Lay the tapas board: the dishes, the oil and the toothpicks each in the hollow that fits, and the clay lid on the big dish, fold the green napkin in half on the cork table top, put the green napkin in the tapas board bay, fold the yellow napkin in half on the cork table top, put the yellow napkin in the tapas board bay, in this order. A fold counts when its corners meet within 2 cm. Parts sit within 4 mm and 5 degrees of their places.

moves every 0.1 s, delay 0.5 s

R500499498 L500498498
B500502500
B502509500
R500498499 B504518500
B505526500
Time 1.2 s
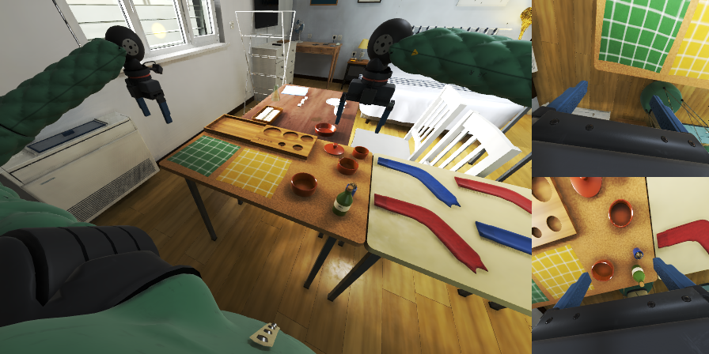C544 R574570380500600500587500451110e658529286 L402574405500600500587500451110e327564315

B506533500
B508538500
B509543500
B509546500
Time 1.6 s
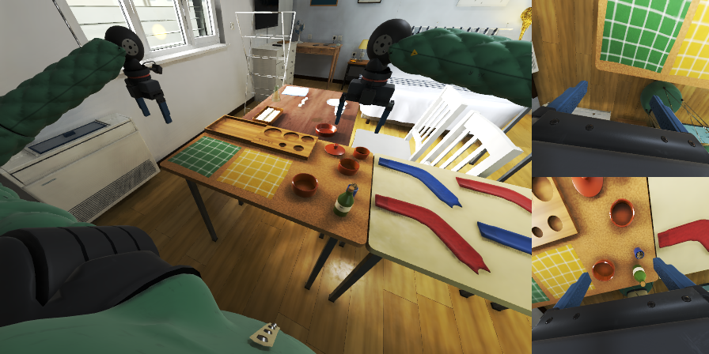C544 R574570380500600500587500451110e658529286 L402574406500600500587500451110e326565315

B509547500
B509546500
B508542500
L502497498 B507538501
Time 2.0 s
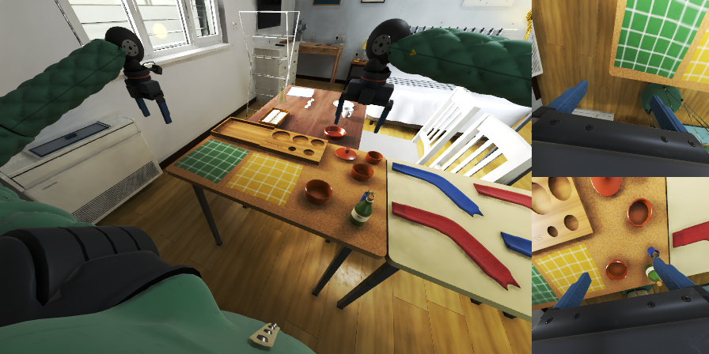C544 R574570380500600500587500451110e660529285 L402575406500600500587500451110e328565313

B506531501
B505524500
B503515500
hold
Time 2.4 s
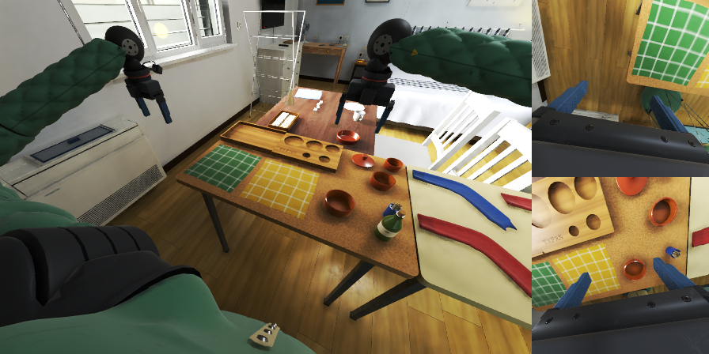C544 R574570379500600500587500451110e661529284 L402575405500600500587500451110e329564313

hold
hold
hold
hold
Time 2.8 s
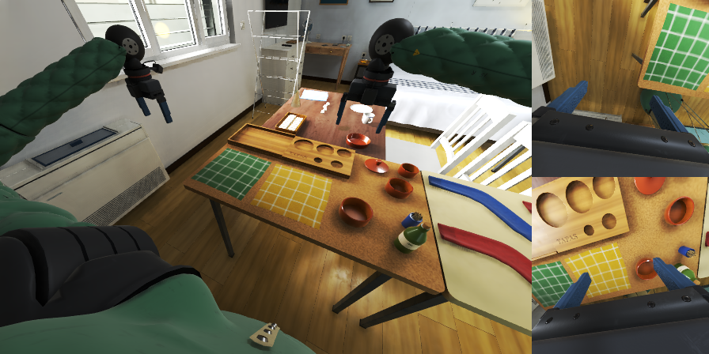C544 R575570379500600500587500451110e660529284 L403574405500600500587500451110e328564314

hold
hold
hold
hold
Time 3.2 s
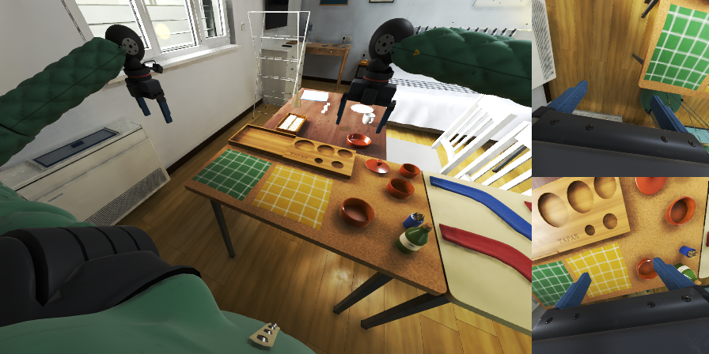C544 R575570379500600500587500451110e659529285 L402574405500600500587500451110e326564315

hold
R501505492
R501513484500501500500
R503522475500504500500
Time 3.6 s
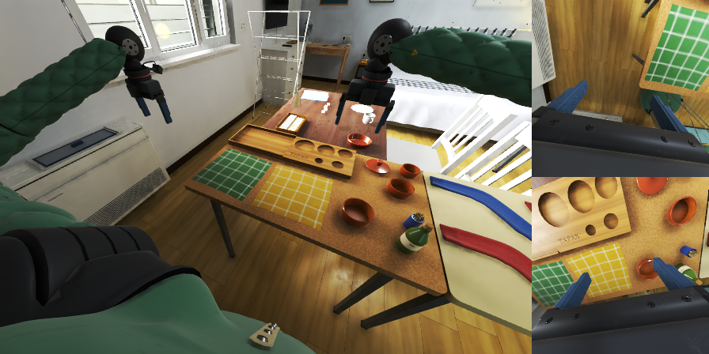C544 R574570379500600500587500451110e659529285 L402574405500600500587500451110e327564314

R504527468500507500500
R504532463500511500500
R504533463500513500500
R504534462500514500500
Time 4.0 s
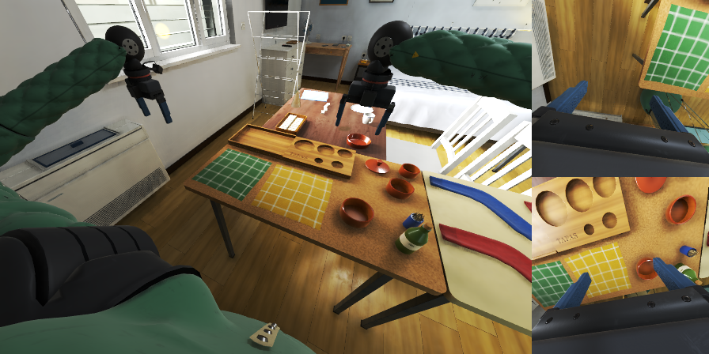C544 R575572377500600500587500451110e659530285 L402574405500600500587500451110e327564315

R503533463500513501500e513515482
R504534462500513500500
R504533463499513500500
R503533466499511500500
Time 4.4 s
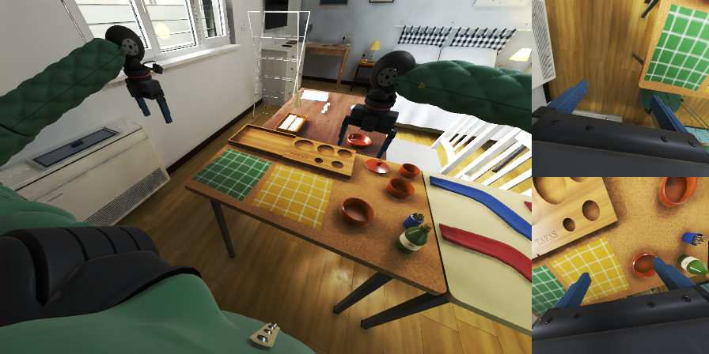C544 R576585364500600500580500440110e666536278 L402574405500600500587500451110e327564315

R503533469500508501500
R502528478500504500500
R502521486
R500513493
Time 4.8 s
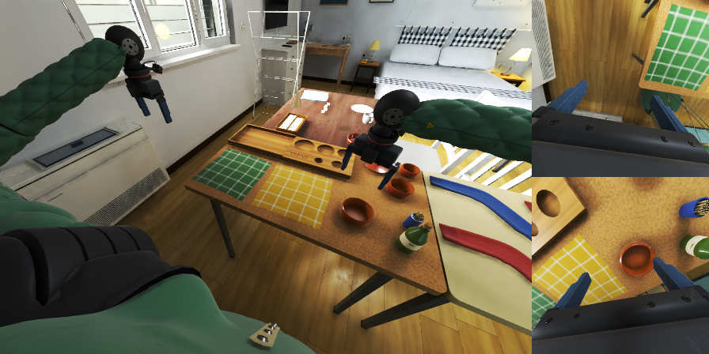C544 R577598350501600500568500427110e673542268 L402574405500600500587500451110e327564315

R501506498
R500501499
hold
hold
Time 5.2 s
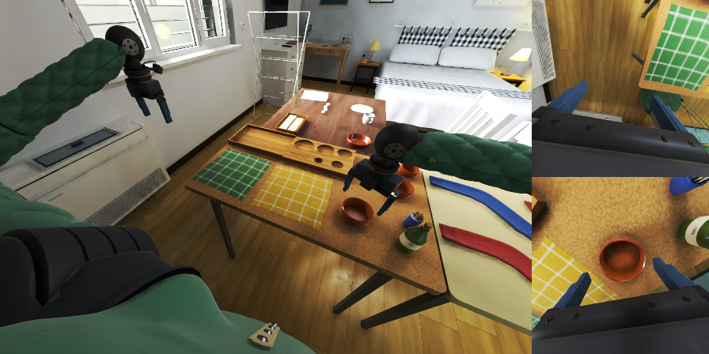C544 R578613338500600500559500419110e677550261 L402574406500600500587500451110e326564315

R501499499
hold
hold
R500498498
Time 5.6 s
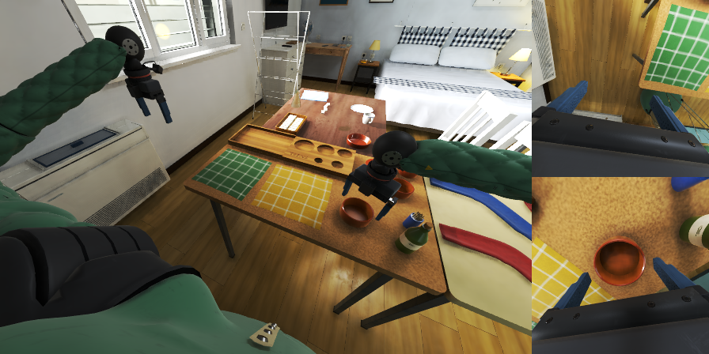C544 R578616336501600500559499419110e678552260 L402574406500600500587500451110e327564315

hold
R501498498
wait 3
R500506500
R500513501
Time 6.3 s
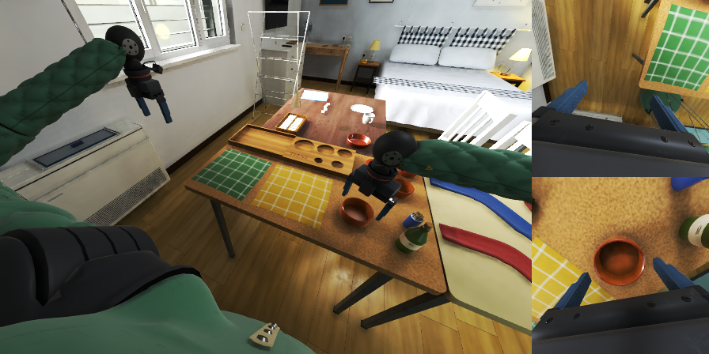C544 R578616336501600500559499419110e678552260 L402574406500600500587500451110e327564315

R500517500e498508505
R500519499 Le501497503
R500516499
R500511499
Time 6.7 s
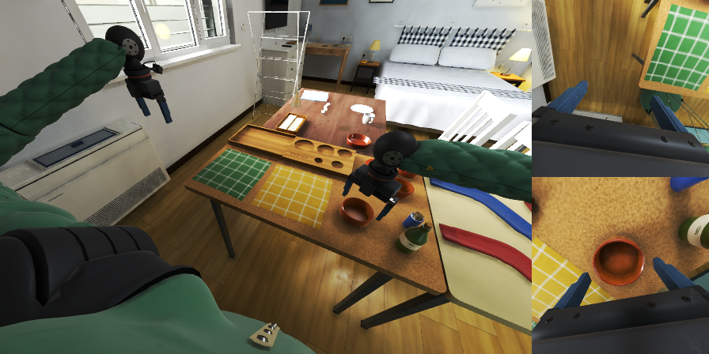C544 R578616336501600500559499419110e678552259 L402574406500600500587500451110e327564315

R500507498
hold
R500499499500500501460
R501499499500500501460
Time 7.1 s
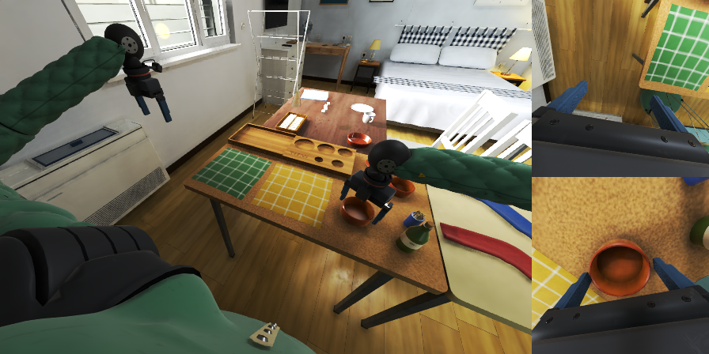C544 R578624337501600499559499419110e677555260 L402574406500600500587500451110e327565315

R501499498500500500460
hold
R500499499
hold
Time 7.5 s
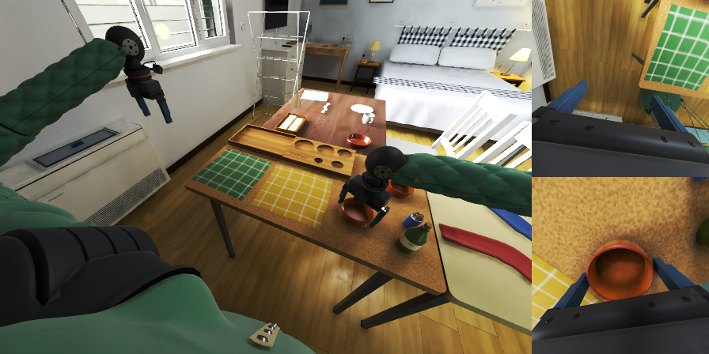C544 R578627337500600500559499419110e677556261 L402574406500600500587500451110e327564315

R500499499501501500490
R500499499501501500490
R500499499500500500490
hold
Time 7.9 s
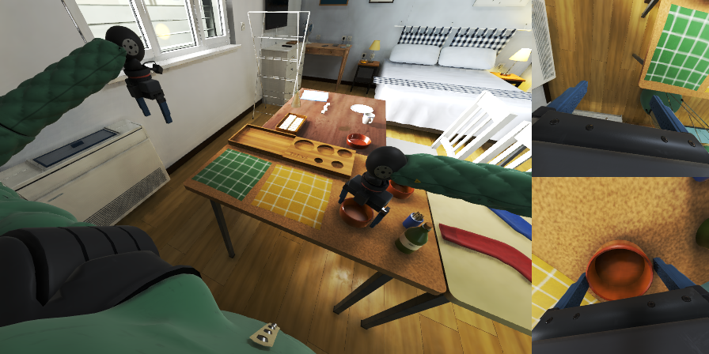C544 R578627337500600499559499419100e677557260 L402574406500600500587500451110e327564315

hold
hold
hold
hold
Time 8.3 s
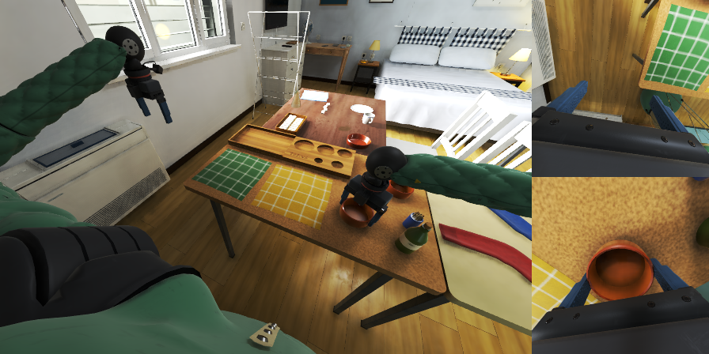C544 R578627337500600500558500419098e677557260 L402574406500600500587500451110e327564315

R500491501
R498483506
R494480520
R491482535
R488486544
R487490547
R486492548
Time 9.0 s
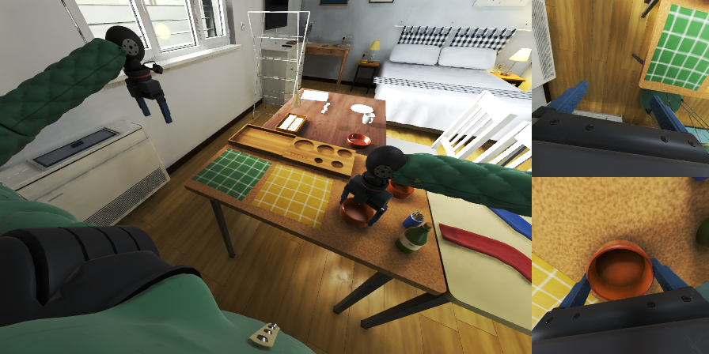C544 R578626337500600500558500419098e677556261 L402574406500600500587500451110e327564315

R487493548
R487494548
R487494548
R487493548
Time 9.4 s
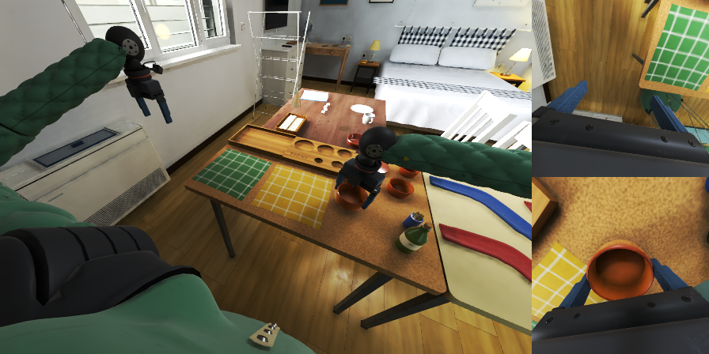C544 R574619351500600499558499419098e671553271 L402574406500600500587500451110e327564315

R487493549
R487493548
R486493548
R486493549
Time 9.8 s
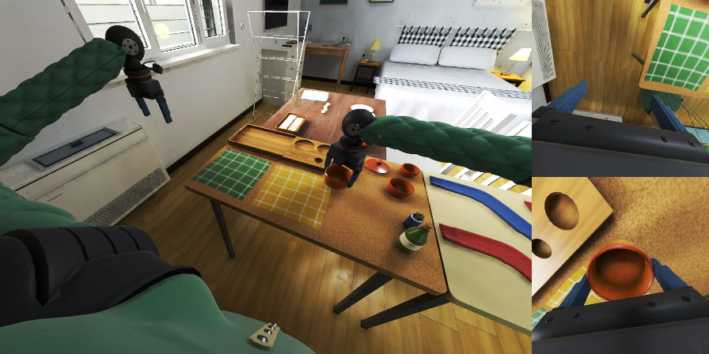C544 R569617372500600499558499419098e661553286 L402574405500600500587500451110e327564315

R487494548
R488494548
R487494548
R487496548
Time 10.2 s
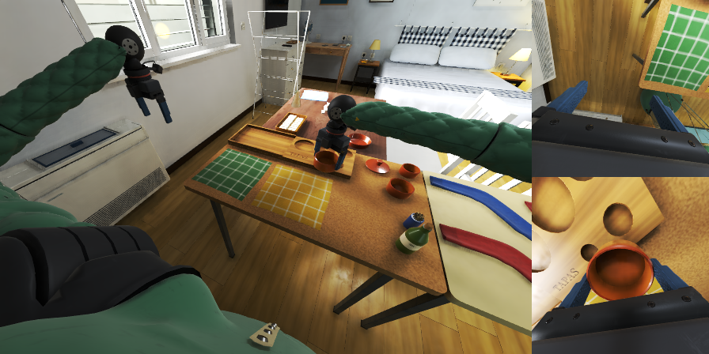C544 R563615394500600499558499419098e648553300 L402574405500600500587500451110e327564314

R488498544
R492503533
R495507521
R499507509
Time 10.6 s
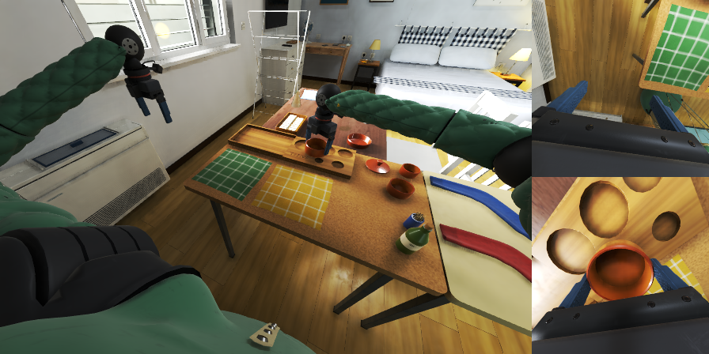C544 R557613415500600499558499419098e632552312 L402574405500600500587500451110e327564314

R501504502
hold
R500499498
hold
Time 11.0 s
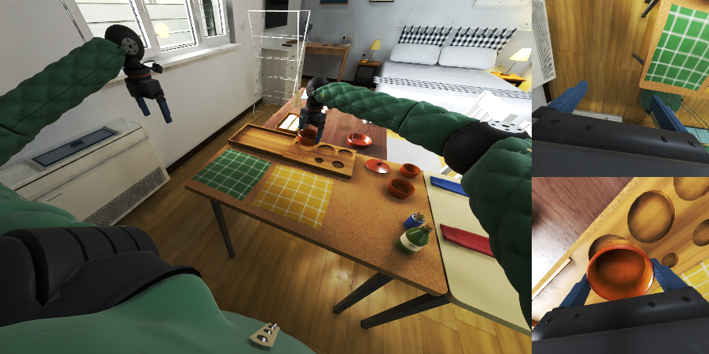C544 R553613433500600499558499419098e614553322 L403574405500600500587500451110e327564314

hold
hold
hold
R501497498
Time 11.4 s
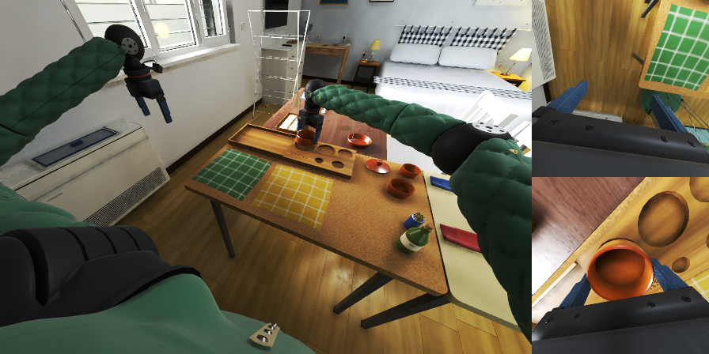C544 R552616437500600500558500419098e611554324 L403574405500600500587500451110e327564314

hold
hold
R500497498
hold
hold
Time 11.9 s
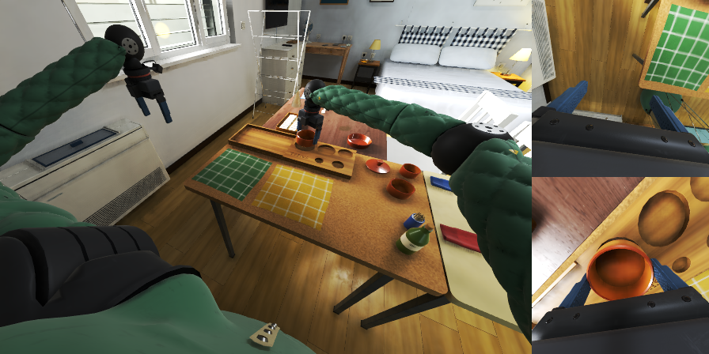C544 R552616437500600500558499419098e611554324 L403574405500600500587500451110e327564314

R500505499
R499512499
R498513499
R499509499
R500508499
R500507498
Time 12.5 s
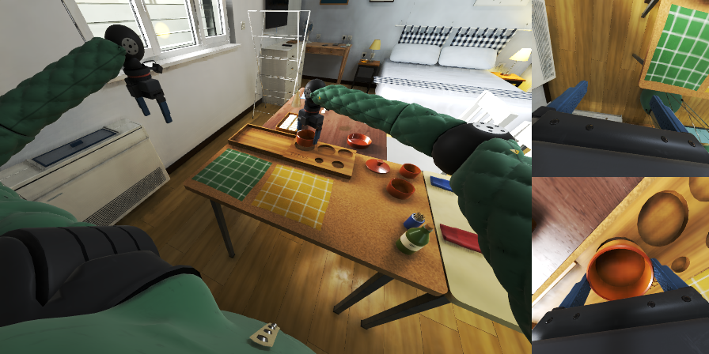C544 R552616437500600500558500419098e611554324 L403574405500600500587500451110e327564314

R500503498
hold
hold
R500499499500500500512
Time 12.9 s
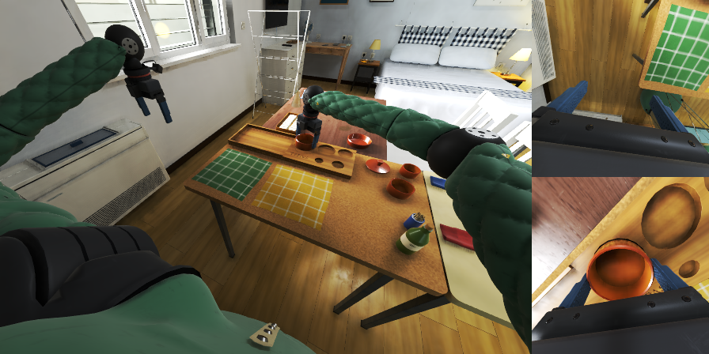C544 R551622437500600499558499419098e610557324 L403574405500600500587500451110e327564314

hold
hold
hold
R501492498
R501482498
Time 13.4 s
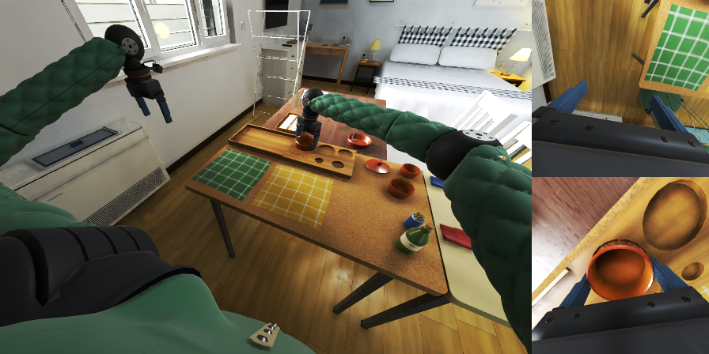C544 R551624437500600499558499419098e610559324 L403574405500600500587500451110e327564314

R501471498
R501464497
R509467491
R521477480
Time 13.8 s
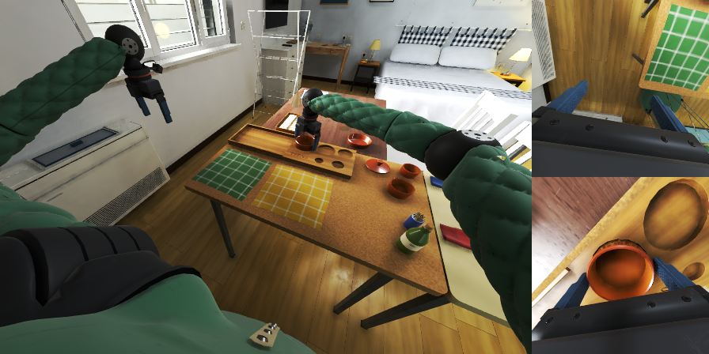C544 R551624437500600499558499419110e610559324 L403574405500600500587500451110e327564314

R532488471500500500494
R538494465
R541498463
R541500462e541502472
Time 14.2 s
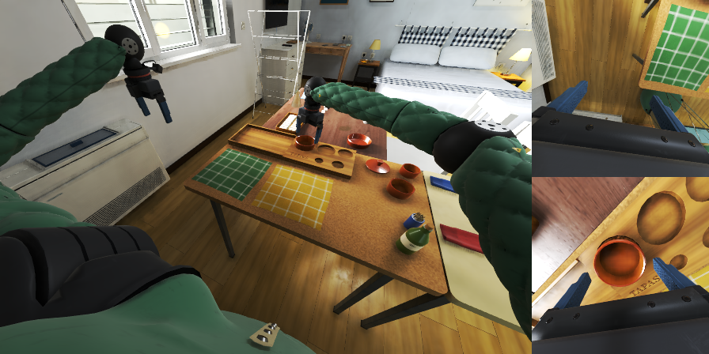C544 R552612436500600499559499419110e611553324 L403574405500600500587500451110e327564314

R540501463e538500471
R540502462
R541503461
R541501462
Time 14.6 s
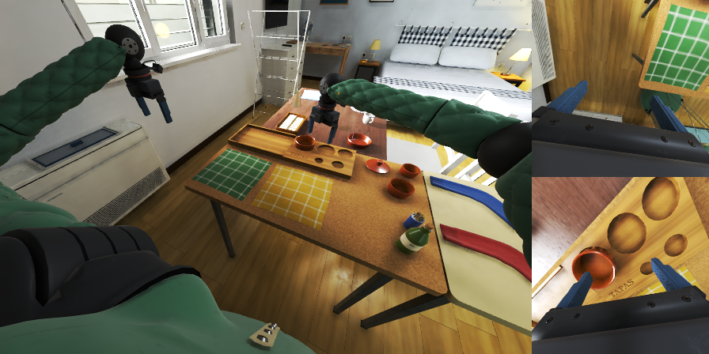C544 R565608424501600500559500419104e627550315 L403574405500600500587500451110e327564314

R542502462
R541502462
R541502462
R540501463
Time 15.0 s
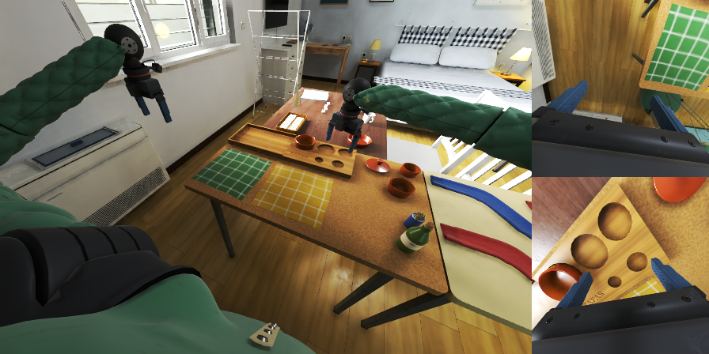C544 R583608408501600500559500419104e646548301 L402573405500600500587500451110e327564314

R542502462
R541502462e524500461
R540503462
R540503463500500500500
